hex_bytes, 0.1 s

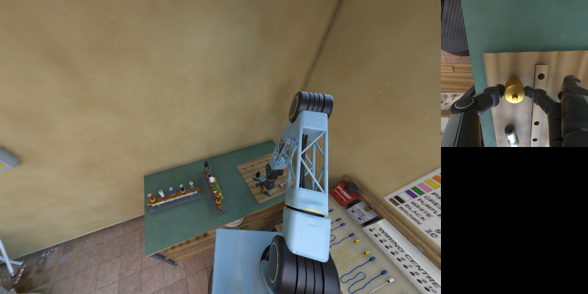R 329 1037 528, -1 100 5, -32 -5 95, 34, tips 0 -30 175, 30 105 172, 0 27 177, -30 107 171. Base. Head 3 47. Camera 1104, 0 73 68, 100 0 0

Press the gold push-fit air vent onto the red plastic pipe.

80E80374A800800800DF8800800800800800800800800800800800800800800800800800
